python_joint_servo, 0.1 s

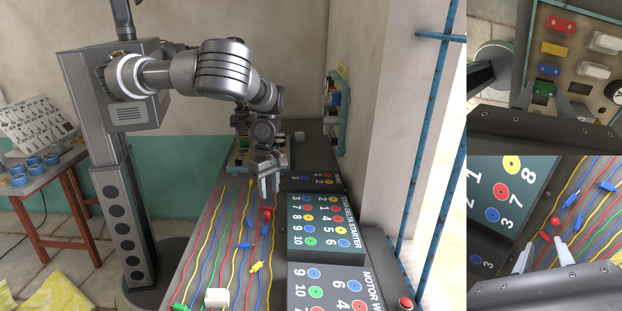R joints 101 48 -124 114 -64 -5 34, 454 -353 78, 1 -2 -100, -87 -49 0, 40. L joints 90 17 -113 111 -68 -8 77, 439 126 53, 0 0 -100, 96 -27 0, 41. Torso joints 752. Base. Camera 312 -1071 555, 5 90 -43, 99 -10 -8
right.servo_j([1.755, 0.840, -2.164, 1.990, -1.113, -0.084, 0.588])
right.gripper.move(0.040)
left.servo_j([1.579, 0.293, -1.977, 1.940, -1.187, -0.136, 1.351])
left.gripper.move(0.041)
torso.move(0.752)
base.move(0.000, 0.000, 0.000)

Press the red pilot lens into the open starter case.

right.servo_j([1.703, 0.946, -2.134, 1.959, -1.119, -0.100, 0.472])
left.servo_j([1.582, 0.296, -1.976, 1.942, -1.188, -0.132, 1.350])
left.gripper.move(0.030)
torso.move(0.750)
